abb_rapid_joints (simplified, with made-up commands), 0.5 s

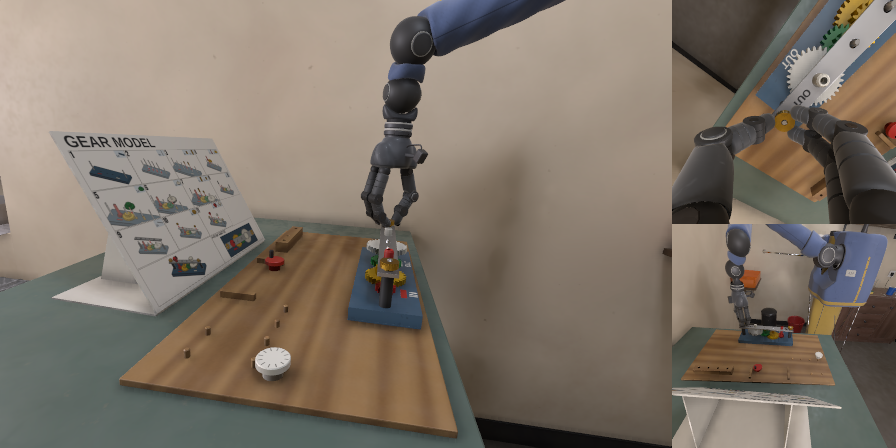R joints 11 117 -35 112 -60 16 75, 445 -771 117, 1 0 -100, 85 52 1, 17, tips 0 -23 177, 15 18 178, -15 16 177. Torso joints 603. Base. Camera 543 -32 272, 3 -97 -24, -100 -4 6
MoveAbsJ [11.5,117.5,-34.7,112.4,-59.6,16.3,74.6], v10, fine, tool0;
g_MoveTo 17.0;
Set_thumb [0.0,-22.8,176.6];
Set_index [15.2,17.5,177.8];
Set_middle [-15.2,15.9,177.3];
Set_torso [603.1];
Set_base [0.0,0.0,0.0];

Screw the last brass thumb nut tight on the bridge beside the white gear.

MoveAbsJ [16.8,114.0,-35.2,112.2,-65.6,14.4,129.2], v50, fine, tool0;
g_MoveTo 2.3;
Set_thumb [0.0,-15.9,174.0];
Set_index [15.2,13.5,176.3];
Set_middle [-15.2,13.1,176.2];
Set_torso [602.3];
Set_base [0.1,0.1,0.0];
